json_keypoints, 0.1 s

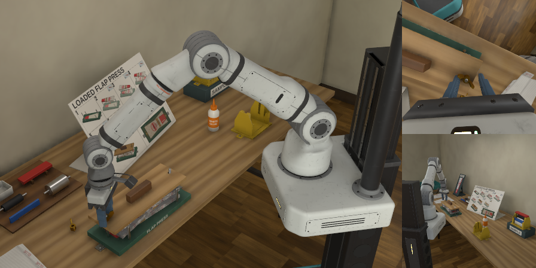R 662 80 906, 0 0 -100, 34 94 0, 44. Base. Camera 587 1209 1943, -14 -81 -57, -99 17 0
{"arm": {"points": [661.8, 80.5, 1025.7, 651.2, 49.9, 905.8, 673.1, 110.1, 905.6]}, "base": [0.0, 0.0, 0.000]}

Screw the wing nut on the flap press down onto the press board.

{"arm": {"points": [645.7, 104.6, 1025.4, 638.8, 72.9, 905.5, 653.2, 135.3, 905.3]}, "base": [0.1, 0.0, 0.000]}
